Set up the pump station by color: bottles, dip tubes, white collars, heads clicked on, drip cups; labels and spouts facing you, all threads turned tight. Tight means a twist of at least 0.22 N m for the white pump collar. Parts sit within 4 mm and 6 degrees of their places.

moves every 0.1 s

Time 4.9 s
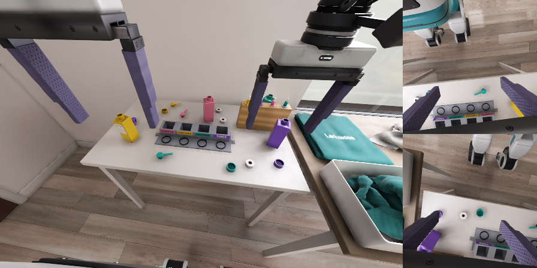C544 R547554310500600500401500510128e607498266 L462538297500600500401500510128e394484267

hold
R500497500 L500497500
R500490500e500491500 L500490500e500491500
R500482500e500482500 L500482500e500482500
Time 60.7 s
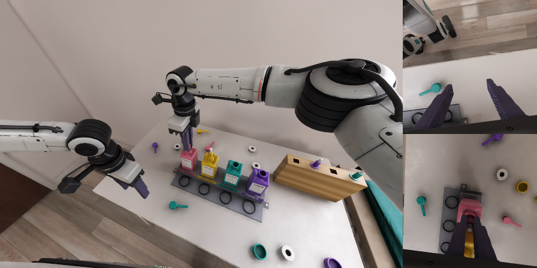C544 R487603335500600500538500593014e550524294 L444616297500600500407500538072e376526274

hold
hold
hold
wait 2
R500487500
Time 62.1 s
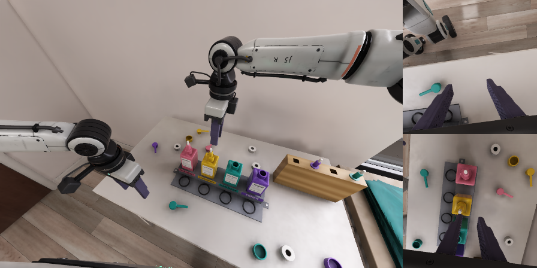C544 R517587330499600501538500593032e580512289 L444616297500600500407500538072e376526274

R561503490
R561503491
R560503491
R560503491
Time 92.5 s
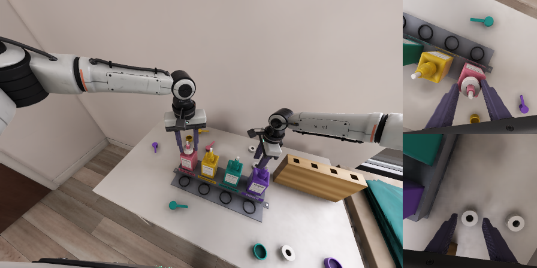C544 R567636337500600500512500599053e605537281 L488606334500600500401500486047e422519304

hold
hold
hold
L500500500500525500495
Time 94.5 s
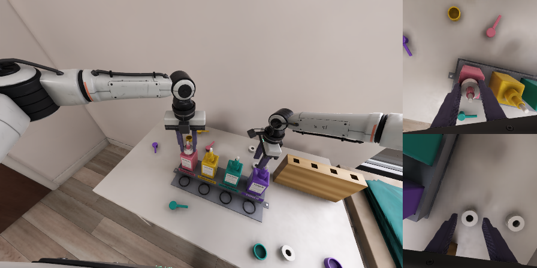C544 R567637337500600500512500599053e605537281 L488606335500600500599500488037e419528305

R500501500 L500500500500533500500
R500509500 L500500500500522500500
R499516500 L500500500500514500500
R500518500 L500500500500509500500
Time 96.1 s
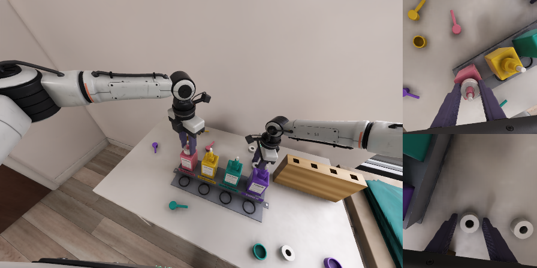C544 R567644337500600500512500599053e603541282 L488606334500600500571500430037e419528305

hold
hold
L499500500500503500500
L499500500500505500500
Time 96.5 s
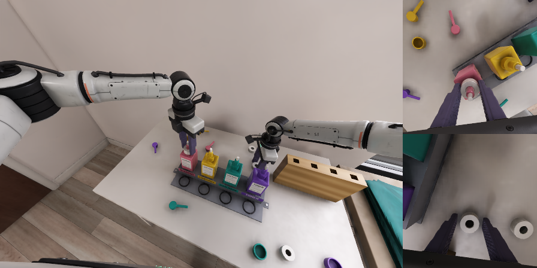C544 R567644337500600500512500599053e603541282 L488606334501600500569499428037e419528305

L500500501500507501500
L500500501500509501500
L499500501500508500500
L499500500500506500500
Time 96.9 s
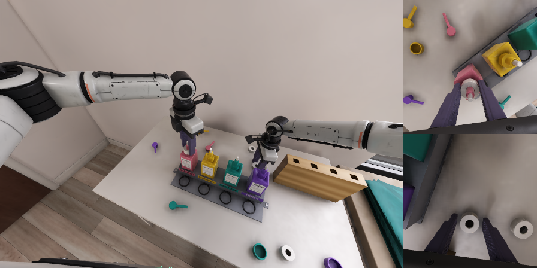C544 R567644337500600500512500599053e603541282 L488606335500600499561499421037e419529305

hold
L499500500501502500500
hold
hold
L499500500500501501510
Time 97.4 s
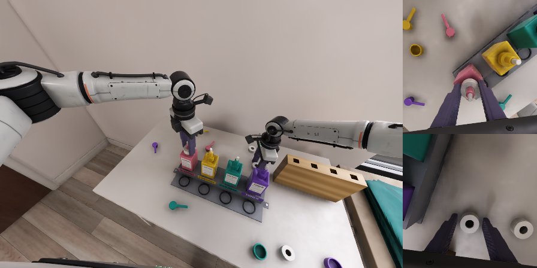C544 R567644337500600500512500599053e603541282 L488606334501600500560500420037e419529305

hold
hold
hold
hold
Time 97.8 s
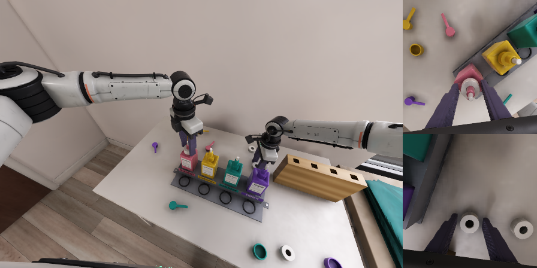C544 R567644337500600500512500599053e603541282 L488606334500600500560500420047e419529305

L500500500500500500500
L501500500500496500500
L501500500500479500500
L500500500500460500500e501497500
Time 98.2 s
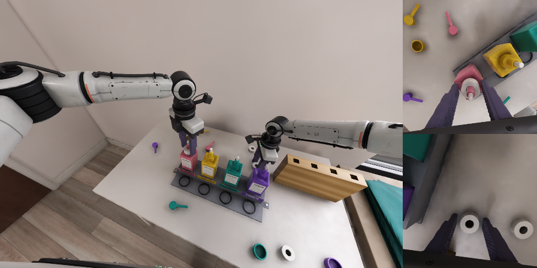C544 R567644337500600500512500599053e603541282 L488606334500600500570500429047e419529305

L500500500500451500500
L500499500500450500500e499495499
L500499500500450500500
L500499500500453500485
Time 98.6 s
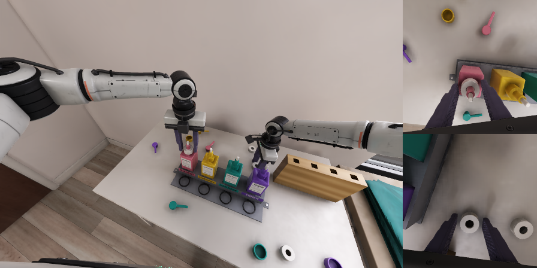C544 R567644337500600500512500599053e603541282 L488606335500600500600500497047e420527305

L501500500500471500500
L500500500500490500500
hold
L500500500501503500500
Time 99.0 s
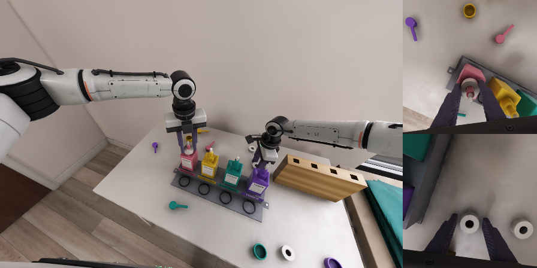C544 R567644337500600500512500599053e603541282 L488606334500600500597500523037e420527305

L500500500501514500493e501497500
L501501500500525500504
L501501500500531500500
R500500500 L501501500500531500500
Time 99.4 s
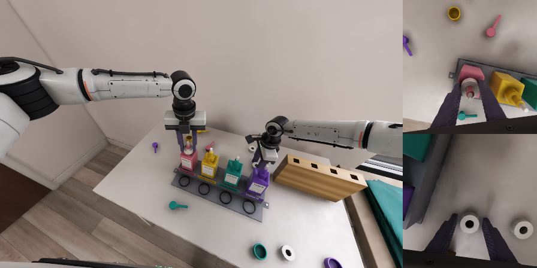C544 R567644337500600500512500599053e603541282 L488606334500600500600500492037e420527305

L500501501500529500500
L500501500499528500500e500500500
L500501500500522500500
L500501500500514500500
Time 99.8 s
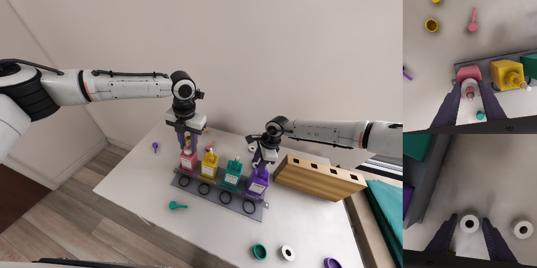C544 R567644337500600500512500599053e603541282 L488606335500600500590500456038e419528305

L500501500500509500500
L500501500500506500500
hold
hold
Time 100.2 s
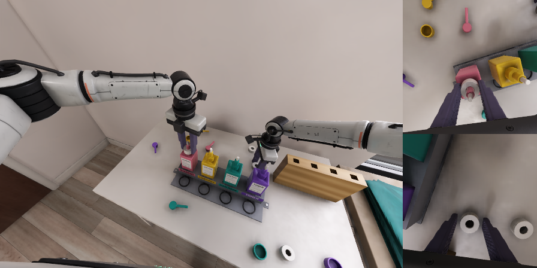C544 R567644337500600500512500599053e603541282 L488606335500600500585500448037e419528305

L499501500500525500500
L499501500500545500510e499502500
L499501500500532501500
L499500500500512501500
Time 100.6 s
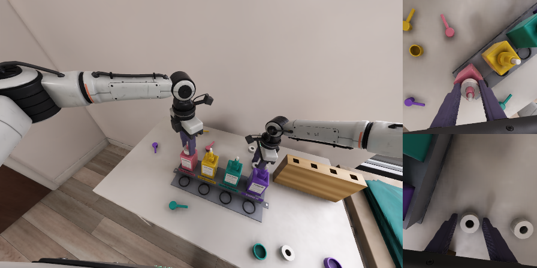C544 R567645337500600500512500599053e603541282 L488606334500600500559500419038e419529305

hold
hold
L499500501500501500500
hold
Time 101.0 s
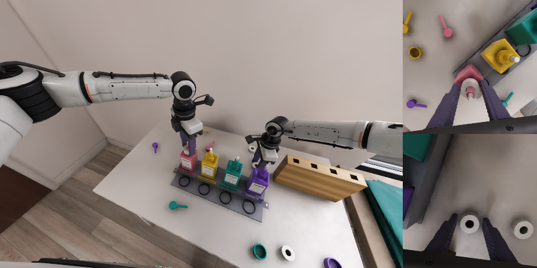C544 R567645337500600500512500599053e603541282 L488606335500600500555500417047e419529305

hold
L501500500500497500500
L500500500500476500500
L500499500500454500500e501497500
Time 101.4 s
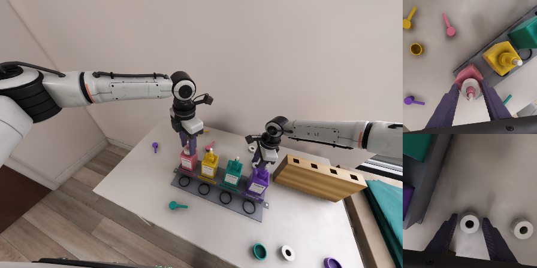C544 R567645337500600500512500599053e603541282 L488606335500600500567500426047e419529305

L500499500500445500500
L500499500500448500485e499495499
L500499500500468500500
L501499500500489500500
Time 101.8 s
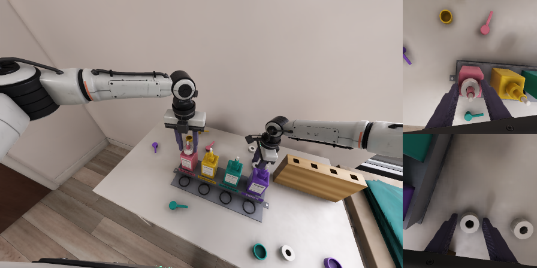C544 R567645337500600500512500599053e603541282 L488606335500600500599500487043e420527305

hold
hold
hold
L500501500500501500494
L500501500500507500500
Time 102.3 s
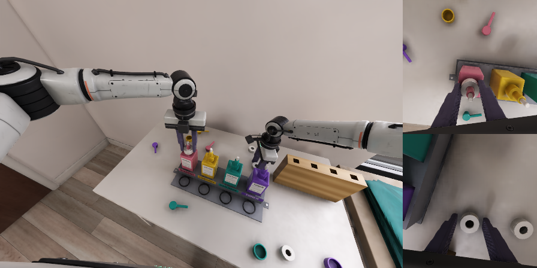C544 R567645337500600500512500599053e603541282 L488606335500600500599500487036e420527305

L500501500500514500500
L500502500500522500500
L500502500500526500500
L500502500500522500500
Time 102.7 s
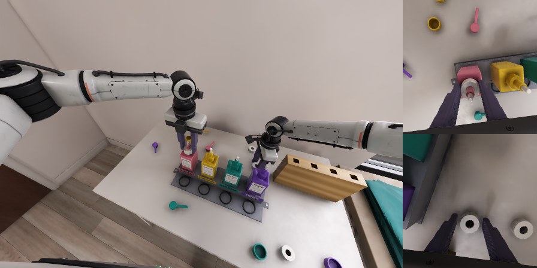C544 R567645337500600500512500599053e603541282 L488606335500600500591500459038e420528305

L500502500500515500500
L500501499500510500500
L499501499500507500500
hold
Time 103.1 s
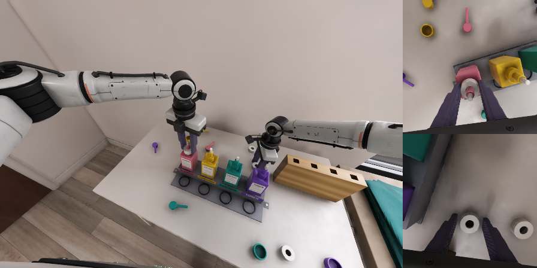C544 R567645337500600500512500599053e603541282 L488606335500600500585500448037e419529305

hold
R500500500500500500481 L500501500500501500517
hold
hold
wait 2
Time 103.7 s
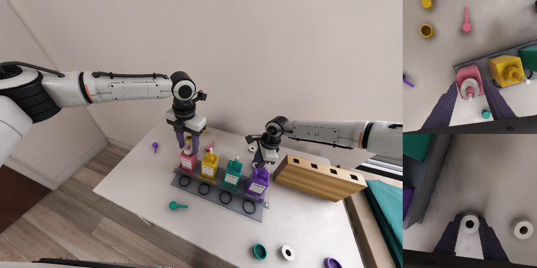C544 R567645337500600500512500599037e603541282 L488606334500600500585500447054e419529305

hold
R500498500 L500498500
R499489500500500500496 L500487500e500490499
R498477500500499500500 L499474500
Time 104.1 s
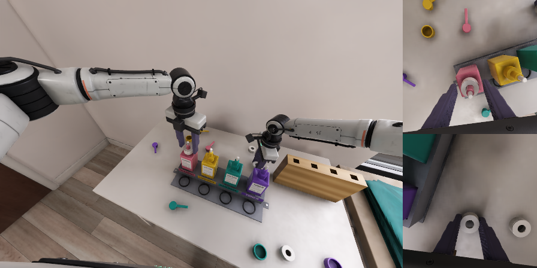C544 R567643337500600500512500599037e604540281 L488604334500600500585500447054e419527304

R496462499500495500500 L497461500500499500500
R491452498499490500500 L493456501500496500500
R484449497499483499500 L478469503500489500500
R477451495499476499500 L462488505499481500500e472492488
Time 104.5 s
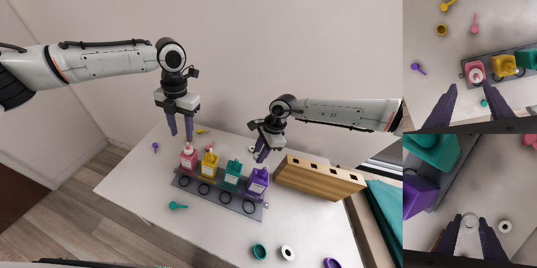C544 R561620336500600500492500600037e605530280 L480588336500600500591500458054e415520302

R470455494500469500500e491476503 L451506506499476500500e464500485
R466460493500463500500 L447517507500474500500e462508483
R463466492499460500500 L447522507500473500500e464511482
R462472492499460500500 L450521507500475501500e470509483
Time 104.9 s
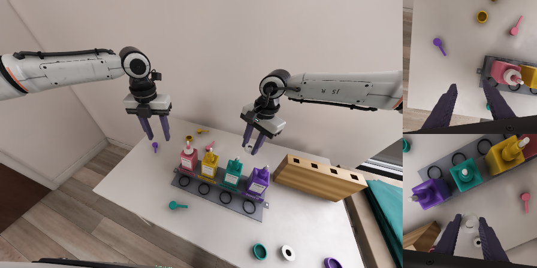C544 R548604334500600500445500584037e601521282 L460593338501600500600499492054e399522295

R462476492500459500500 L462517505500481501500
R462477492500459500500 L475511502500488500500
R463478492499459500500 L488505501500494500500
R462478493499459500500 L497501501
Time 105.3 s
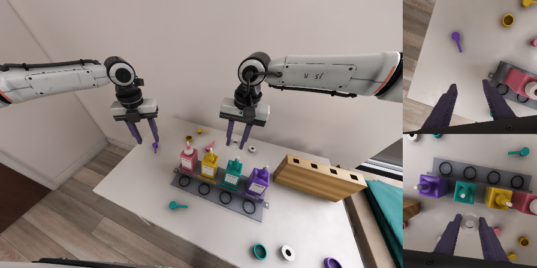C544 R529593330500600500404501527037e591518286 L448599340501600500599499513054e392525290

R462479492500459501500
R463480492500460501500
R465487493500462500500e474495507
R470497494500467500500e476498506
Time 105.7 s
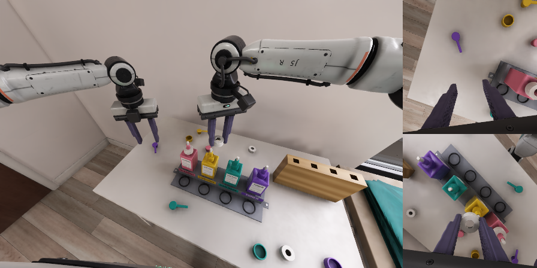C544 R513586326500600500405500468037e580516290 L448599340500600500599500513054e392525290

R480507496500479500500
R491514498500490501500
R497511500501496501500
hold
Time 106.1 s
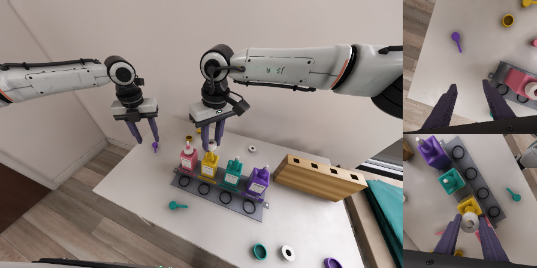C544 R509590326500600500411500454037e576517291 L448598340500600500599500513054e392525290

hold
hold
R501509499
R502519499
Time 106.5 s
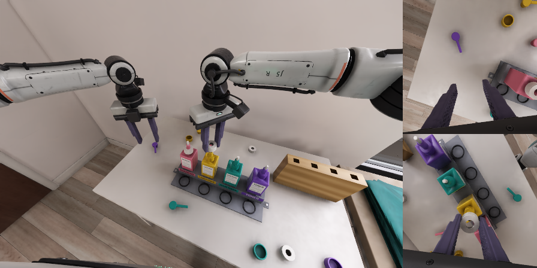C544 R509591325500600500411500454037e576518292 L448598340500600500599500513054e392525290

R501523500
R500523500
R500520500
R500517500
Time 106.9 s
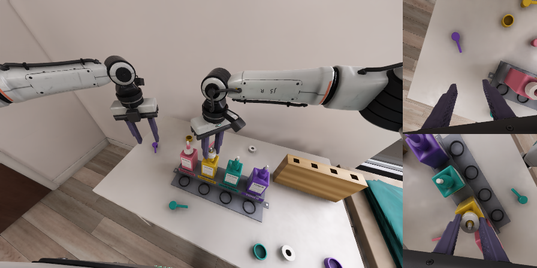C544 R509602325500600500411500454037e576523293 L448598340500600500599500513054e392525290

R500513500
R500510500
R500505500
hold
hold
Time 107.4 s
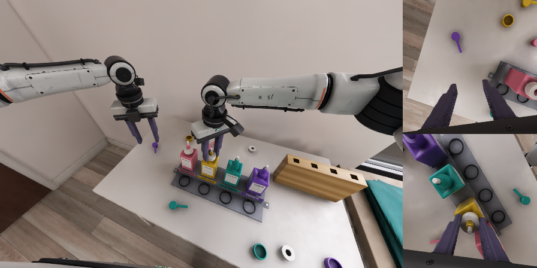C544 R509605325500600500411500454037e576525293 L448598340500600500599500513054e392525290

R500502500499525500500
R500502500499549500500
R500502500500557500500e497493500
R500502500500558500500
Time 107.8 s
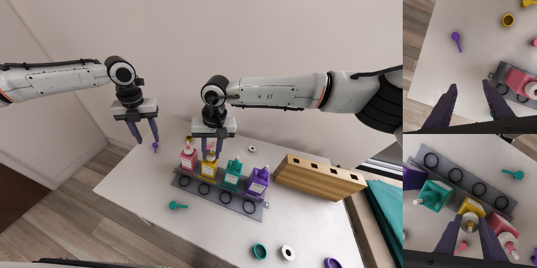C544 R509605325500600500400500500037e576524293 L448599340500600500599500513054e392525290

R500502500500559500500
R500502500500559500500
R500502500500558500500
R500502500500558500500e497492499
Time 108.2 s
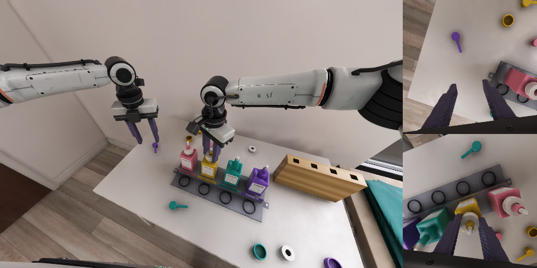C544 R509606325500600500446500584037e575522293 L448599340500600500599500513054e392525290

R500502500500559500500
R500502500500559500500
R501502500500558500500
R501502500500558500500
